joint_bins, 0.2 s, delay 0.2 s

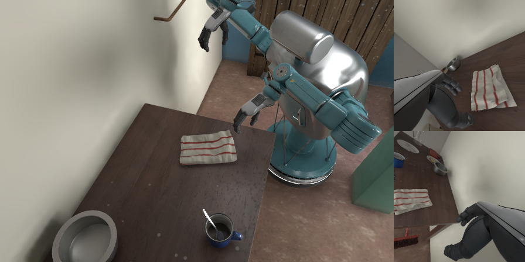R joints 161 40 -73 104 -79 109 -114, 501 -172 295, 0 0 -100, 100 0 0, 60, tips 15 9 124, 21 84 126, 4 84 125. L joints 156 37 -93 132 78 -95 101, 536 125 142, 22 4 -97, -97 -13 -23, 58, tips 15 -10 124, 21 -83 125, 4 -83 125. Torso joints 22. Camera 925 627 903, -23 -58 -78, -90 43 -5

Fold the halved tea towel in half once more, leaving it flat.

128 128 128 128 128 128 128 159 128 128 128 128 128 128 128 128 128 125 150 136 112 146 130 85 159 128 128 128 128 128 128 128 128 128 128
